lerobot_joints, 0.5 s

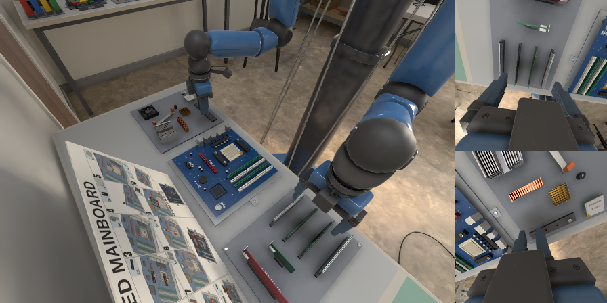R joints 4 -10 112 0 -102 14, 372 -233 69, 0 1 -100, -31 -95 -1, 21. L joints 8 -3 116 0 -113 -8, 399 262 126, 0 0 -100, 0 -100 0, 94. Torso joints 786. Base. Camera 675 271 556, -40 -47 -78, -78 62 3
{"right_j1.pos": 3.6, "right_j2.pos": -9.8, "right_j3.pos": 112.1, "right_j4.pos": 0.4, "right_j5.pos": -102.4, "right_j6.pos": 14.4, "right_grip.pos": 23, "left_j1.pos": 8.2, "left_j2.pos": -3.4, "left_j3.pos": 116.3, "left_j4.pos": 0.0, "left_j5.pos": -112.9, "left_j6.pos": -8.2, "left_grip.pos": 100, "t1.pos": 786.3, "forward.pos": 0.0, "left.pos": 0.0, "turn_left.pos": 0.0}

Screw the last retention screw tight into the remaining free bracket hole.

{"right_j1.pos": 21.7, "right_j2.pos": -12.2, "right_j3.pos": 112.9, "right_j4.pos": -0.2, "right_j5.pos": -100.9, "right_j6.pos": -21.0, "right_grip.pos": 23, "left_j1.pos": 8.3, "left_j2.pos": -3.4, "left_j3.pos": 116.3, "left_j4.pos": 0.0, "left_j5.pos": -112.9, "left_j6.pos": -8.3, "left_grip.pos": 100, "t1.pos": 786.3, "forward.pos": -0.1, "left.pos": 0.0, "turn_left.pos": 0.0}
